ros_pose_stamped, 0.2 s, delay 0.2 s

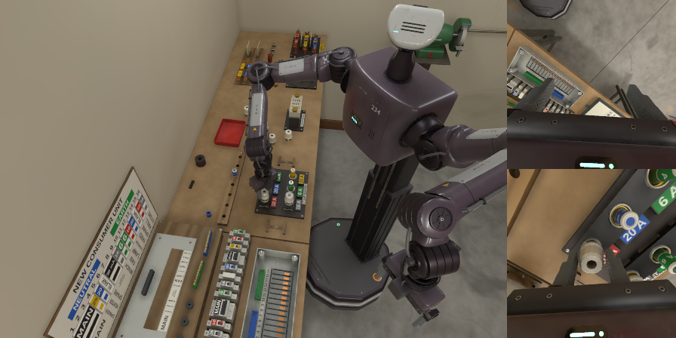R 428 -159 82, 0 0 -100, -99 -16 0, 41. L 403 482 470, 0 0 -100, 0 100 0, 110. Base. Camera 771 594 1249, -24 -59 -77, -90 43 -5
right_pose: {position: {x: 0.4276, y: -0.1592, z: 0.0817}, orientation: {x: 0.760, y: -0.649, z: 0.001, w: 0.000}}
right_gripper: {position: 0.0411}
left_pose: {position: {x: 0.4034, y: 0.4815, z: 0.4701}, orientation: {x: 0.000, y: -1.000, z: 0.001, w: 0.001}}
left_gripper: {position: 0.1100}
base: {forward: 0.0000, left: 0.0000, turn_left: 0.000}

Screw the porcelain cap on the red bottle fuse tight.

right_pose: {position: {x: 0.4274, y: -0.1594, z: 0.0819}, orientation: {x: 0.966, y: -0.257, z: -0.001, w: 0.000}}
left_pose: {position: {x: 0.4034, y: 0.4816, z: 0.4701}, orientation: {x: 0.000, y: -1.000, z: 0.001, w: 0.000}}
